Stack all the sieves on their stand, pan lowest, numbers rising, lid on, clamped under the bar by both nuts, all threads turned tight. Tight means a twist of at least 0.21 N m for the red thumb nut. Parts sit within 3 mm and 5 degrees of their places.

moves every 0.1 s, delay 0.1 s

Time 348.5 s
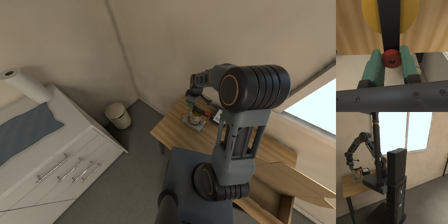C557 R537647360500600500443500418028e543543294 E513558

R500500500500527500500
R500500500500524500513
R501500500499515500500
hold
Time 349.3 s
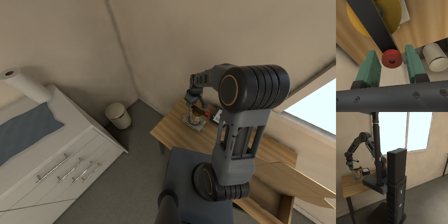C557 R537647360501600500420500440042e543543294 E513558

hold
hold
R502490499
R506480496500500501540
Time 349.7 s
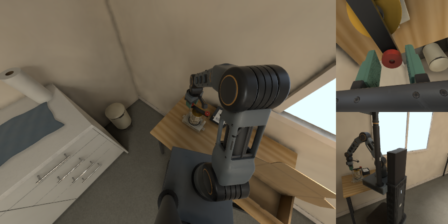C557 R538644360500600500420500441042e543542293 E513558

R514472490500501501540
R522469485500501500540
R530470480500501500540
R535474476500502500540
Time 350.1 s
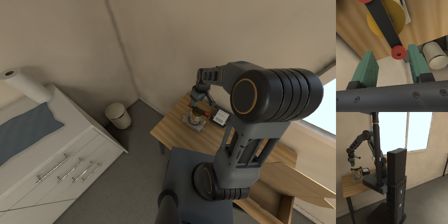C557 R547632354500600500419500442059e547537282 E513558

R537479474499502500535
R538482474499502499500
R540485473500502499500
R541488473500503500500
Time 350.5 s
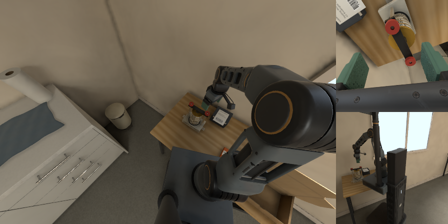C557 R563624342500600501417500444094e550533269 E513558

R541492472
R541495472499502499500
R542499472499502499500
R541505472500502500500
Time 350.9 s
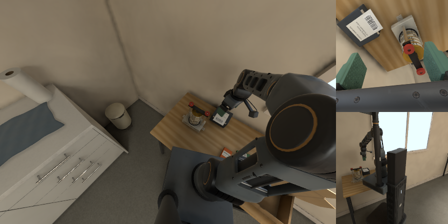C557 R584622329500600500415500447094e550532262 E513558

R537513475500502500500
R531520479
R521522487
R510520494
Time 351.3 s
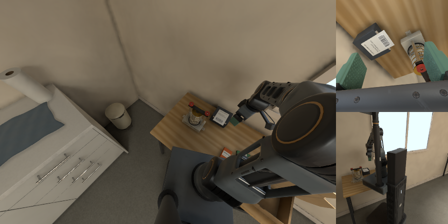C557 R594629321499600500414499449094e553532263 E513558

R503511499
R501504500
hold
hold
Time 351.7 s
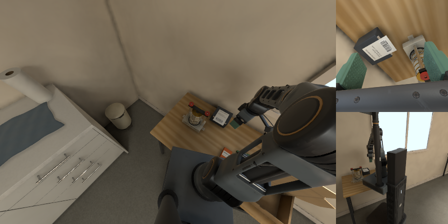C557 R595632321500600500414500449094e555533265 E513558

hold
hold
hold
hold
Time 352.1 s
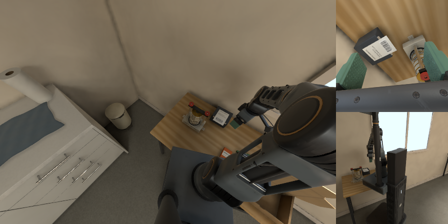C557 R595632321500600500414500449094e555533265 E513558

hold
hold
hold
hold
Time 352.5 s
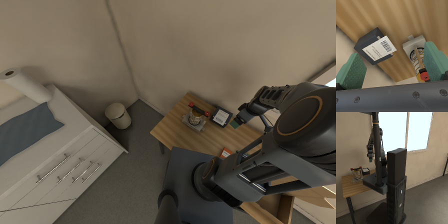C557 R595632321500600500414500449094e555533265 E513558

hold
hold
hold
hold
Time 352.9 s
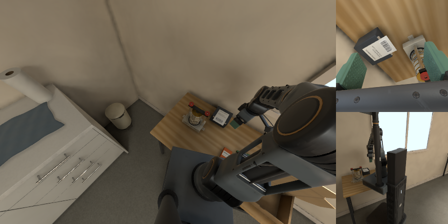C557 R595632321500600500414500449094e555533265 E513558

done
